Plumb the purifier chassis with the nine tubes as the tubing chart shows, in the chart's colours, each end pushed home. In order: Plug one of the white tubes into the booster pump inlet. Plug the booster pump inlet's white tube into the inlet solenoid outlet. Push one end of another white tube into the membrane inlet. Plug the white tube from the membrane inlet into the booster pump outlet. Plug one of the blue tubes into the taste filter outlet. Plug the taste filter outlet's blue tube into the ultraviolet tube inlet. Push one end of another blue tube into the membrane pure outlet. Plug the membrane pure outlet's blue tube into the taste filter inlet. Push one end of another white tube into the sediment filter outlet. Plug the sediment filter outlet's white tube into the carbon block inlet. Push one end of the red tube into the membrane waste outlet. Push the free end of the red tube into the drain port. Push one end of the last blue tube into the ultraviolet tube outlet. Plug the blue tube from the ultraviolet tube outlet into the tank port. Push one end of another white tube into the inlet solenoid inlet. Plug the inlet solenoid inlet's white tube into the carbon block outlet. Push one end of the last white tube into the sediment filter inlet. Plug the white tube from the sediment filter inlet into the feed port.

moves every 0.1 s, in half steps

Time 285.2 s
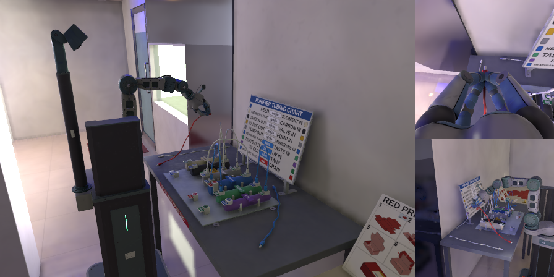C518 R494605704554569548492561421004t500491659i510500660m500514658r486500658e393555647

R430406453510486508500
R433406452508488507500e481508471
R438410450504490506500
R447416449502492505500
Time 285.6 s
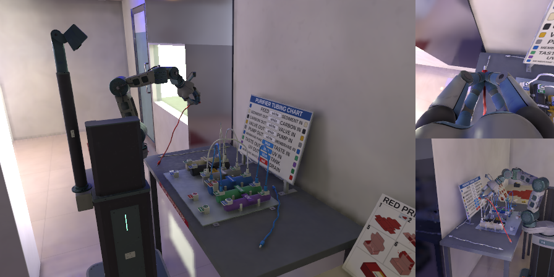C518 R479585694548568556496565424004t500491659i510500660m500514658r487500658e386557641

R470446467500494504500e532506446
R490476481e529508415
R493488484e522510406
R491488484e516508422
